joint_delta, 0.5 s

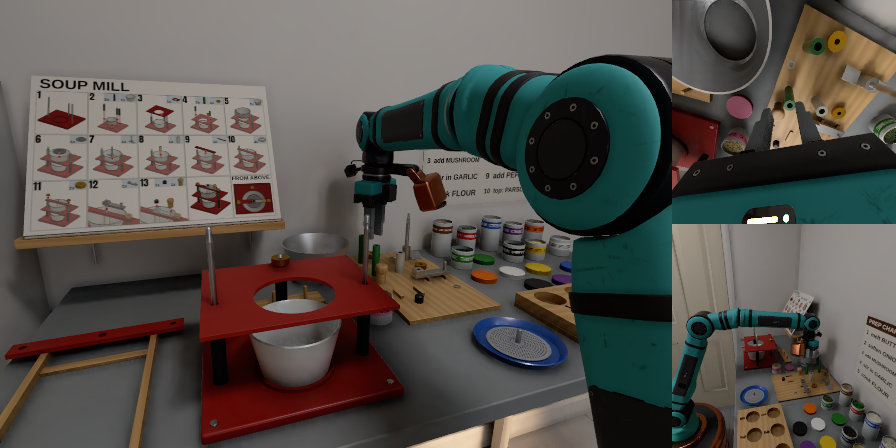R joints -2 18 77 1 86 139, 836 31 119, 0 1 -100, 69 -73 -1, 32. Base. Camera 65 265 353, 95 -18 -26, -18 -98 1

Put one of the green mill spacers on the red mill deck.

R506507500497490503500 B500500500
